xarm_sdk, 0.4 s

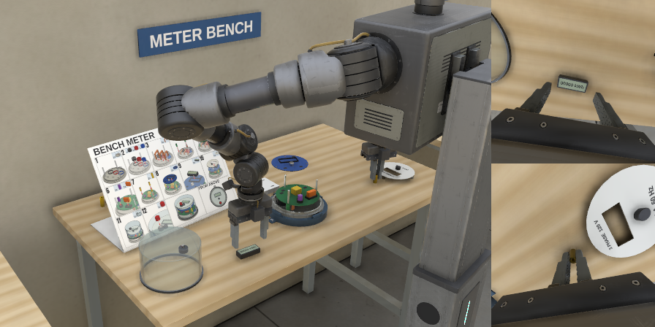R 309 -342 28, 0 0 -100, -49 -87 0, 12. L 335 271 52, 0 1 -100, -25 -97 -1, 80. Base. Camera -520 1221 893, 61 -66 -43, -73 -68 1
right.set_servo_cartesian([309.1, -342.5, 27.8, -179.9, 0.1, -29.6])
right.set_gripper_position(93)
left.set_servo_cartesian([334.6, 271.2, 51.8, -179.6, 0.1, -14.7])
left.set_gripper_position(618)
base.move(0.0, 0.0, 0.0)

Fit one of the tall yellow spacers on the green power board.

right.set_servo_cartesian([309.3, -342.4, 32.8, -179.8, 0.0, -29.6])
right.set_gripper_position(0)
left.set_servo_cartesian([334.4, 271.4, 51.8, -179.6, 0.1, -14.7])
